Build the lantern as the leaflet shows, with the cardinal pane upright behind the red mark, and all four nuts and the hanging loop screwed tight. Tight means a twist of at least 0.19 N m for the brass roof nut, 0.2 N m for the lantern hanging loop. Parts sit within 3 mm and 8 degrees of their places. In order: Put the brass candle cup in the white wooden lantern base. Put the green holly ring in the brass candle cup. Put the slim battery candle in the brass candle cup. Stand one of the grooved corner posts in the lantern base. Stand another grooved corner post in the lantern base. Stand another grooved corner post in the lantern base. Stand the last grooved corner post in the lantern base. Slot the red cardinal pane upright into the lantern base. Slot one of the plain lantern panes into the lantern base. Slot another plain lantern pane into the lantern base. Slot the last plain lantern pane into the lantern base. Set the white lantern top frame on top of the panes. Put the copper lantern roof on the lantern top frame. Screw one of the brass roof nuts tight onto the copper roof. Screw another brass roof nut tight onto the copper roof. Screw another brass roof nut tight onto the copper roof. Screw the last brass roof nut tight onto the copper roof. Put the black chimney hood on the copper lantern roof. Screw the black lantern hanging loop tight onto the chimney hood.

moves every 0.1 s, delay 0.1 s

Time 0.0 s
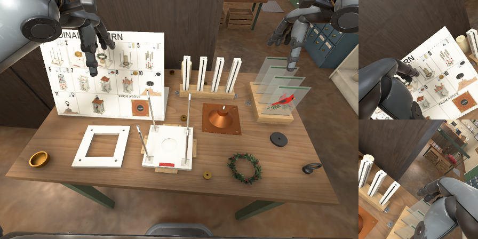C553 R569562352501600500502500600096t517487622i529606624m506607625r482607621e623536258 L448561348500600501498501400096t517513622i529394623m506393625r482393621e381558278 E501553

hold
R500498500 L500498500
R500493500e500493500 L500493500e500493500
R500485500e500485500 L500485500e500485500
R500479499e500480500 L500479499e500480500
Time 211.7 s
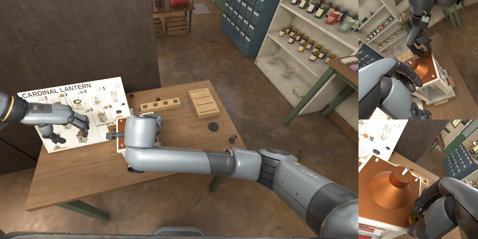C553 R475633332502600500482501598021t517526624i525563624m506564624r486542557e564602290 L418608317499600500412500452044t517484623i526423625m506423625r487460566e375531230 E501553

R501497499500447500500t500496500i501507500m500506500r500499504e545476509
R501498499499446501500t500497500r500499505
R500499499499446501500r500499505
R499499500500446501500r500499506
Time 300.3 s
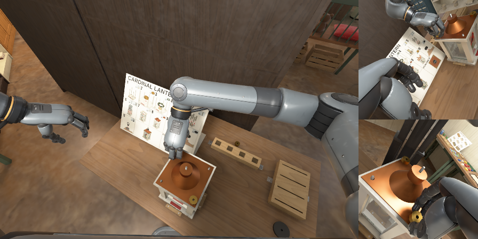C553 R500634318501600500448501415016t516530623i525563624m506562624r487540562e586571301 L418608317499600500412499452044t517484623i526423625m506423625r487460566e375530229 E501553

R500501499500554501500m500494498r500500497
R500501499500553500500
R500501499500551500500
R500501499501549501500t502514496r500501497
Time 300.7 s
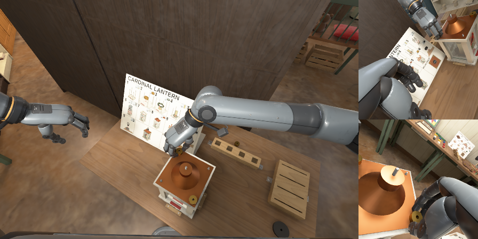C553 R500635318502600500403501478016t516530623i525563624m506562624r487540560e601571291 L418608317499600500412499452044t517484623i526423625m506423625r487460566e375530230 E501553

R499501499501548501500
R499501499500549501500
R499501499500551500500
R498501500501553500500r500502499
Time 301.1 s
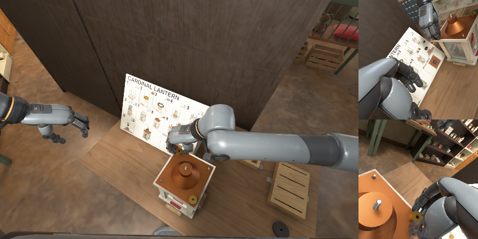C553 R500635318501600499413502549016t516530623i525563624m506562624r487541557e606582279 L418608317499600500412499452044t517484623i526423625m506423625r487460566e375530230 E501553

R498501500501554500500
R498501500501554500500
R498501501501554499500
R498501501501553499500
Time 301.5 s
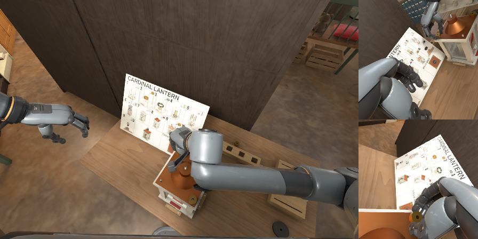C553 R500635318500600499484501599016t516529623i525563624m506561624r486543556e592602273 L418608317499600500412499452044t517484623i526423625m506423625r487460566e375530230 E501553

R499501501501546499500e452530499
R499501501500535499500
R499501501500520499500
hold
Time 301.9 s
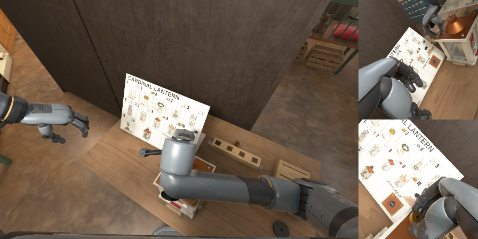C553 R500635318500600499526501596016t515529623i525563624m506561624r486543556e577612271 L418608317499600500412499452044t517484623i526423625m506423625r487460566e375530230 E501553

hold
R499500501500498499500t502511497i500496499m500496498
R498498502500493499500t501504500i500498500m500499500
R498496502500480499500t500499500i500501500m500501500
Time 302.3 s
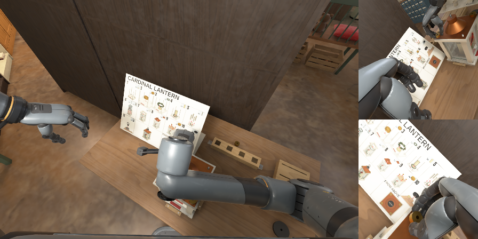C553 R500635318500600499523501597017t516529623i525563624m506562624r486543556e578611272 L418608317499600500412499452044t517484623i526423625m506423625r487460566e375530230 E501553

R499493501500466500500t500499500i500501500
R500493500500456500500t500499500i500502500m500502500e544470505
R501495499500451500500t500499500i500503500m500502500e547463505
R501498499500449500500t500497500i500504500m500504500e543460505
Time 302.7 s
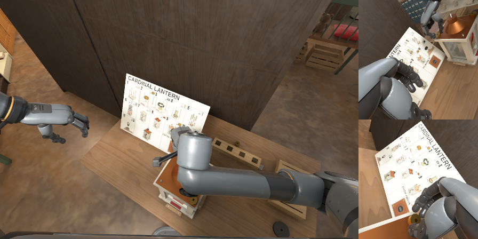C553 R500633318501600499464501593021t515527623i525565624m506564624r486543556e595600274 L418608317499600500412499452044t517484623i526423625m506423625r487460566e375530230 E501553

R501499499500448501500m500505500r500499502
R501499500500448501500t501498500i500503500m500505500r500499505
R500499500500449501500r500499505
R500500501500450501500i500502501r500499505
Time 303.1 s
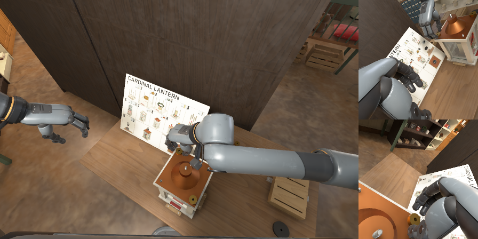C553 R500633317501600500406501533028t516524623i526569624m506570624r487542561e606581279 L418608317499600500412499452044t517484623i526423625m506423625r487460566e375530230 E501553

R501500502500451500500r500499505
R502499502500450500500r500499504
R500498500499449500500r500499504e477487528
R499498499499448500500
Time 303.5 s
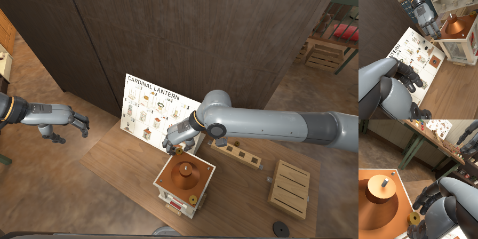C553 R500633318501600501405501470029t516524623i526570625m506570624r487541565e601569291 L418608317499600500412499452044t517484623i526423625m506423625r487460566e375530230 E501553

R499499499499447500500
R500499500499448500500
R500499500499448500500
R500499500500447499500
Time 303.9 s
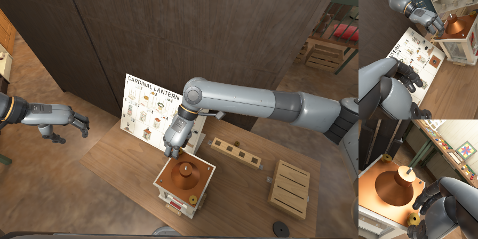C553 R500632318499600501452500412029t516524623i526570625m506570624r487540567e585570302 L418608317499600500412499452044t517484623i526423625m506423625r487460566e375530230 E501553

R500500500500448499500e458494519
R500500500500455499500
R500499500500463499500
R501499500500477499500
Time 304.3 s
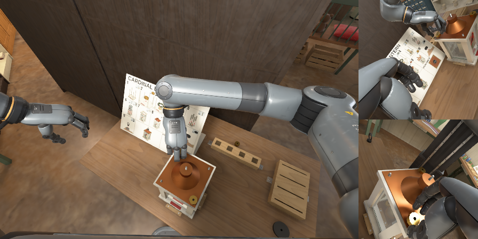C553 R500632318499600500517500401029t516524623i526570625m506570624r487540567e571569308 L418608317499600500412499452044t517484623i526423625m506423625r487460566e375530230 E501553

hold
R501500500
hold
Rt500502500i500497500m500498500
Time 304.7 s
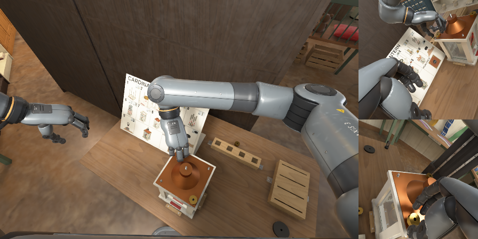C553 R500632318499600500524500403029t516524623i526570625m506570624r487540567e569568308 L418608317499600500412499452044t517484623i526423625m506423625r487460566e375530230 E501553

R500503499t500505500i499494500m500495500
R500507499i499494500
R501507499t500504500i499494500m500495500
R501504500500501500500t500501500i499494499m500495500
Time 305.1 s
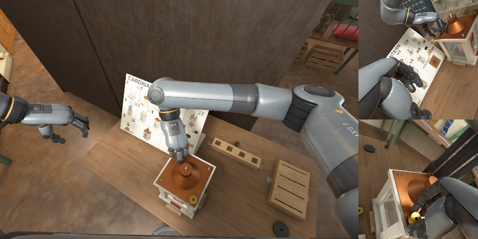C553 R500634318500600500524500403019t516528624i525563625m506564625r487540567e569569308 L418608317499600500412499452044t517484623i526423625m506423625r487460566e375530230 E501553

R501502500500502500500t500499500i499494500m500495500
R500501500500504500500t501502499i500498499m500499499
R500500500500510500500t501509498i500496499m500498499r500500498
R500500501500518500500t502516496i500494497m500495497r500500497
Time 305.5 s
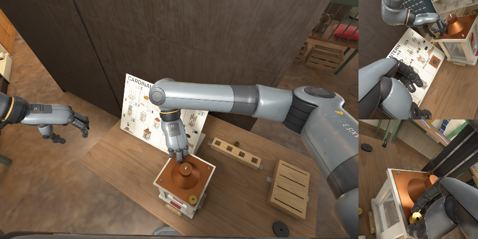C553 R500635318500600500516500401018t516528623i525561625m506563624r487540566e570570308 L418608317499600500412499452044t517484623i526423625m506423625r487460566e375530230 E501553

R500500500500532500500t502517495i499493497m500493497e523501493
R499500499500545501500i499492498r500500497
R499500499500552501500t502514496r500500497
R499500500500554500500t501514496m500493497e544501478
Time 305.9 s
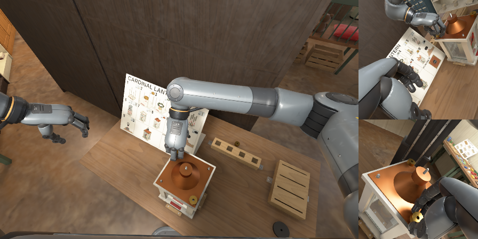C553 R500635317500600500456500410016t517530623i525561625m506563624r487541563e584572302 L418608317499600500412499452044t517484623i526423625m506423625r487460566e375530230 E501553

R499501500500554500500i499491497r500500497
R499501501500553500500
R500501501500551501500
R500501501501550501500r500501497
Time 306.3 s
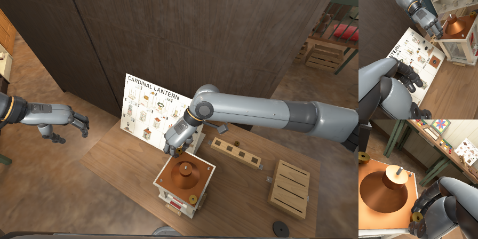C553 R500635318501600500405501468015t516530623i525561625m506563624r487541560e600571292 L418608317499600500412500452044t517484623i526423625m506423625r487460566e375530230 E501553

R500501501500549500500
R499501502500548501500
R499501502500549500500
R499501502501552500500m500493498r500501499
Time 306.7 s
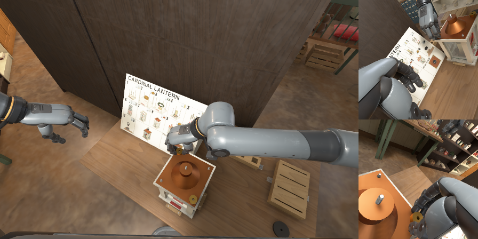C553 R500635318501600499408501540016t516530623i525560625m506563624r487542557e606579281 L418608317499600500412500452044t517484623i526423625m506423625r487460566e375530230 E501553

R499501502501554500500
R500501502501554500500
R500502502500554499500
R500502502500554499500
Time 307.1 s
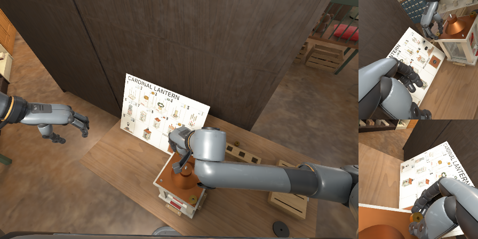C553 R500635318500600499465500594016t516529623i525560625m506563624r486542556e595600273 L418608317499600500412499452044t517484623i526423625m506423625r487460566e375530230 E501553

R500501502500550499500
R501501501500542498500e455524500
R501501501500528498500
R501501501500513498500
